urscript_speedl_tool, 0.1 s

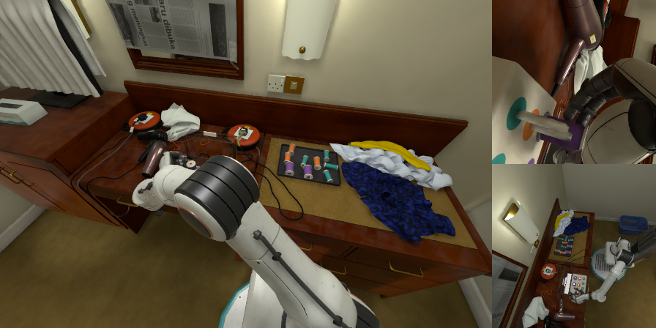R -255 658 571, 59 50 63, -74 1 68, 43, tips 21 34 177, 34 98 178, 9 99 178, -14 57 89, -30 56 80. Base. Head 13 48. Camera 747, 0 74 67, 100 0 0

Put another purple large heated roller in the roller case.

speedl(in_tool([-0.001, 0.004, -0.014, 0.00, 0.00, 0.00]), a=5)
rq_move(175)
set_thumb([0.000, 0.000, 0.000])
set_index([0.000, 0.011, 0.000])
set_middle([0.000, 0.000, 0.000])
set_ring([0.000, -0.001, 0.030])
set_little([0.005, -0.010, 0.018])
set_base([0.000, 0.000, 0.00])
set_head([0.00, 0.00])
